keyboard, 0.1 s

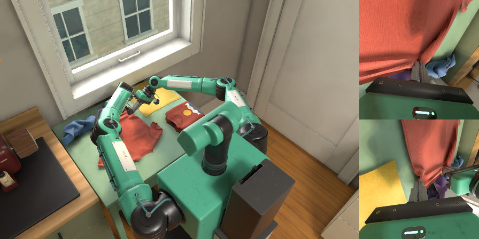R -251 1128 1099, -65 68 -34, -48 -72 -50, 2. L -380 1115 1007, -55 80 -26, -58 -58 -56, 4. Base. Camera 1912, 0 74 67, 100 -1 0

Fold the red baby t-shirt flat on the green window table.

R> a2 w2 z2 L> a1 w3 z2
